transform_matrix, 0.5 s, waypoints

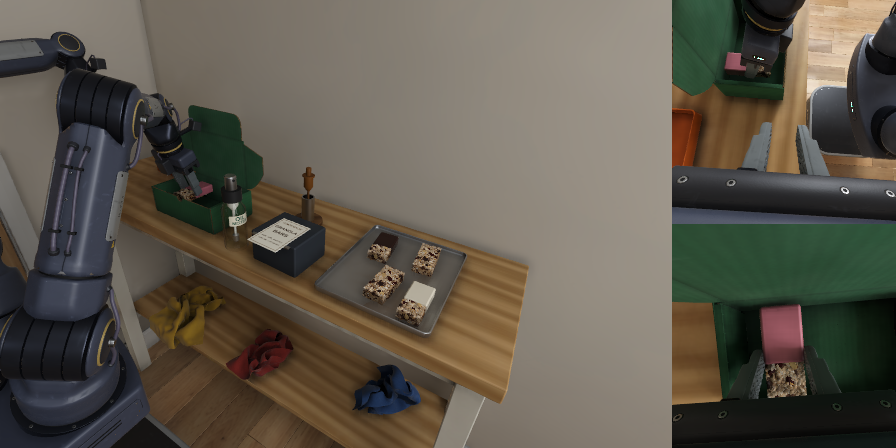R 502 55 58, 31 0 -95, 0 -100 0, 42. L 429 217 187, 0 -57 -82, -100 0 0, 26. Base. Camera -54 -710 460, 76 42 -49, 51 -86 6
right matrix: 0.952 0.000 0.307 0.502 0.000 -1.000 0.001 0.055 0.307 -0.001 -0.952 0.058; gripper: 0.042
left matrix: -0.003 -1.000 0.003 0.429 -0.819 0.001 -0.574 0.217 0.574 -0.004 -0.819 0.187; gripper: 0.026
base: 0.000 0.000 0.000

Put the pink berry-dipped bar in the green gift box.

right matrix: 0.951 -0.009 0.309 0.506 -0.009 -1.000 0.000 0.063 0.309 -0.003 -0.951 0.029; gripper: 0.058
left matrix: -0.003 -1.000 0.003 0.429 -0.819 0.001 -0.573 0.217 0.573 -0.004 -0.819 0.187
base: 0.000 0.001 0.001
